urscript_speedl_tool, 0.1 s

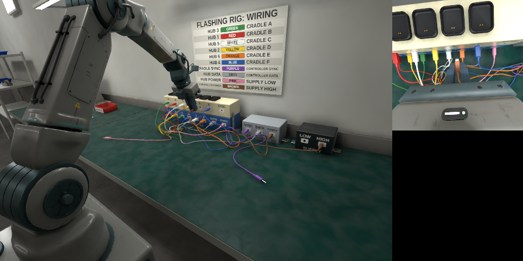R -38 270 869, 23 93 28, 78 0 -63, 12. Base. Camera 382, -4 40 92, 100 9 0

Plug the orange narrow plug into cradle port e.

speedl(in_tool([0.034, -0.001, 0.020, 0.00, 0.00, 0.00]), a=5)
rq_move(255)
set_base([0.000, 0.000, 0.00])
